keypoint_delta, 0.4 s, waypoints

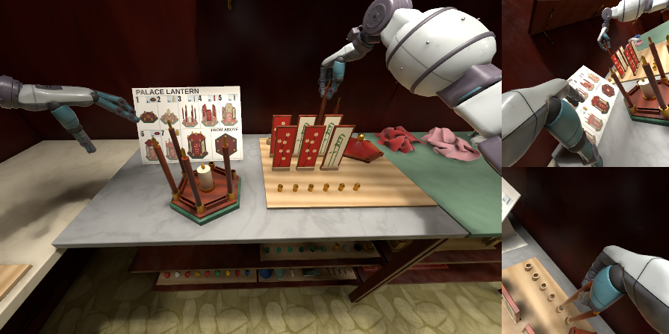R 303 188 707, -1 100 0, -37 0 93, 1, tips 21 42 153, 25 73 155, 9 54 80. L -408 227 449, 24 94 26, -65 35 -68, 119, tips 22 14 152, 30 -130 154, 6 -130 154. Base. Head -1 39. Camera 433, 0 63 78, 100 0 0

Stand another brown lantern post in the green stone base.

R425449475500500506502500497t501513496i502487495m500502498 L499500500501501500501501500 B500500500
